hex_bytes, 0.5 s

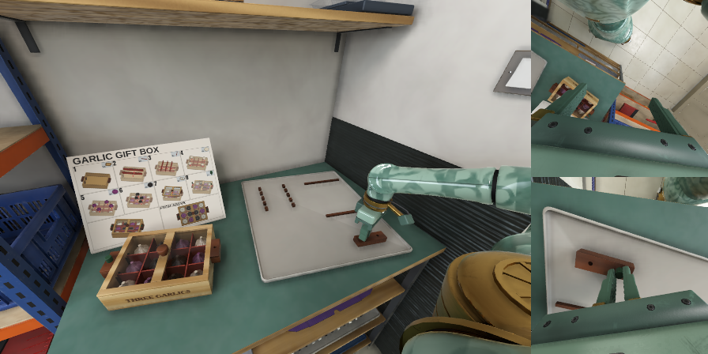R 313 492 448, 1 100 0, -74 0 -67, 13. L -260 117 -22, 0 100 0, -76 0 -65, 110. Base. Head -40 32. Camera 534, 0 53 85, 100 0 0

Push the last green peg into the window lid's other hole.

7DC83157B800800800FFD800800800800800800000800800800800800
